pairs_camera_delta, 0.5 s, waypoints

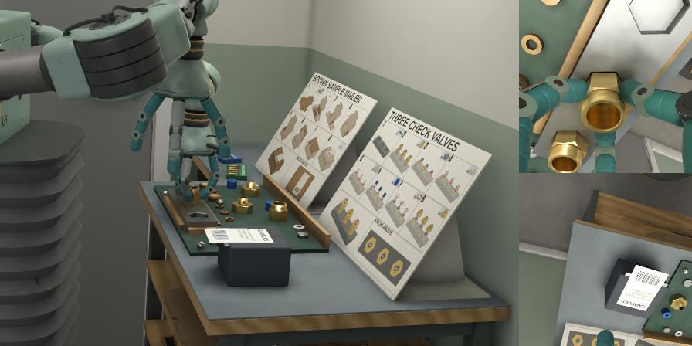R -127 -32 1352, -8 97 25, 0 -25 97, 142, tips 0 -82 147, 71 41 147, -71 41 147. L -145 42 1849, -8 96 25, -26 23 -94, 29, tips 0 21 146, 20 -12 146, -21 -12 146. Base. Camera 572, 7 -97 -25

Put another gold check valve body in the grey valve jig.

R: position x=+0 y=+0 z=+0 rotation rx=+0.0 ry=+0.0 rz=-0.1 | L: position x=-1 y=+10 z=+3 grip=-15 thumb thumb_x=+0 thumb_y=-24 thumb_z=-14 index index_x=-31 index_y=+19 index_z=-21 middle middle_x=+30 middle_y=+18 middle_z=-20 | base forward=+0 left=+0 turn_left=+0.0
